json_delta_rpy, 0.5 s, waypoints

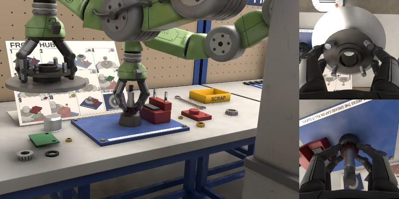R 527 5 75, 0 0 -100, 27 96 0, 33, tips 18 -24 148, 18 25 147, -18 25 147, -18 -24 147. L 453 308 210, 0 0 -100, 2 100 0, 102, tips 19 60 147, 18 -58 147, -18 -57 147, -18 57 147. Base. Camera -394 571 364, 80 -55 -24, -56 -83 5

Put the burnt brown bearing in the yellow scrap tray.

{"right": {"position": {"x": -1.3, "y": -1.0, "z": 0.3}, "rotation": {"roll": 0.0, "pitch": -0.1, "yaw": 0.0}, "grip": 0.12, "thumb": {"thumb_x": 0.3, "thumb_y": 11.2, "thumb_z": -4.7}, "index": {"index_x": 0.0, "index_y": -16.3, "index_z": -6.4}, "middle": {"middle_x": 0.0, "middle_y": -16.2, "middle_z": -6.4}, "ring": {"ring_x": 0.0, "ring_y": 15.5, "ring_z": -5.5}}, "left": {"position": {"x": -0.8, "y": -0.7, "z": 10.8}, "rotation": {"roll": 0.0, "pitch": -0.2, "yaw": 0.0}, "grip": 0.68, "thumb": {"thumb_x": -0.9, "thumb_y": -49.1, "thumb_z": -5.1}, "index": {"index_x": 0.0, "index_y": 70.3, "index_z": -18.8}, "middle": {"middle_x": 0.0, "middle_y": 69.9, "middle_z": -18.7}, "ring": {"ring_x": 0.0, "ring_y": -69.9, "ring_z": -19.0}}, "base": {"forward": 0.2, "left": 0.0, "turn_left": 0.0}}
